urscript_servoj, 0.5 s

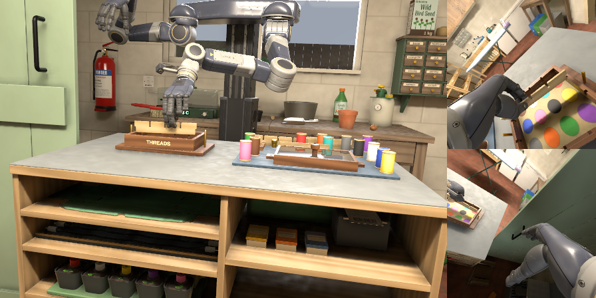R joints 79 94 -47 113 89 -98 34, 404 -311 1280, 0 0 -100, 100 0 0, 96, tips 15 -12 123, 21 106 124, 4 106 125, -13 107 122, -28 104 102. L joints 15 58 -73 74 19 -76 60, 614 49 983, 6 4 -100, -99 -8 -6, 0, tips 16 -41 124, 24 -54 125, 6 -53 125, -10 -43 56, -22 -42 51. Torso joints 687. Base. Camera 1567 587 1115, -92 -36 -18, -37 93 5
servoj([1.3774, 1.6383, -0.8188, 1.9701, 1.5598, -1.7026, 0.5909]) # right
rq_move(0) # right
set_thumb([0.015, -0.012, 0.123]) # right
set_index([0.021, 0.106, 0.124]) # right
set_middle([0.004, 0.106, 0.125]) # right
set_ring([-0.013, 0.107, 0.122]) # right
set_little([-0.028, 0.104, 0.102]) # right
servoj([0.2593, 1.0106, -1.2675, 1.2983, 0.3246, -1.3200, 1.0411]) # left
rq_move(255) # left
set_thumb([0.016, -0.041, 0.124]) # left
set_index([0.024, -0.054, 0.125]) # left
set_middle([0.006, -0.053, 0.125]) # left
set_ring([-0.010, -0.043, 0.056]) # left
set_little([-0.022, -0.042, 0.051]) # left
set_torso([0.687])
set_base([0.000, 0.000, 0.0000])

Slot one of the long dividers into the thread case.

servoj([0.2523, 0.9959, -1.2717, 1.2784, 0.3109, -1.2985, 1.0478]) # left
set_thumb([0.020, -0.075, 0.105]) # left
set_index([0.019, -0.035, 0.115]) # left
set_middle([0.004, -0.035, 0.114]) # left
set_little([-0.021, -0.042, 0.051]) # left
